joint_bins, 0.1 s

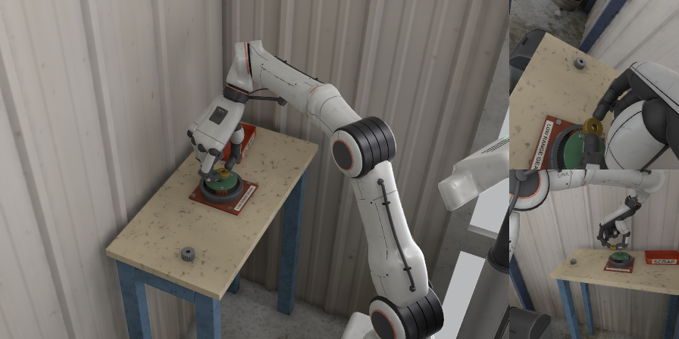R joints 33 27 71 -4 116 -149, 581 -201 831, -1 -1 -100, 24 97 -1, 12, tips 24 43 154, 25 88 156, 9 64 89, -14 61 79, -31 59 72. Torso joints 229. Camera 17 874 1880, 31 -70 -65, -91 -42 2

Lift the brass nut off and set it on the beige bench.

128 113 153 144 103 150 0 128 128 128 128 128 128 128 128 128 128 128 128 128 128 128 128
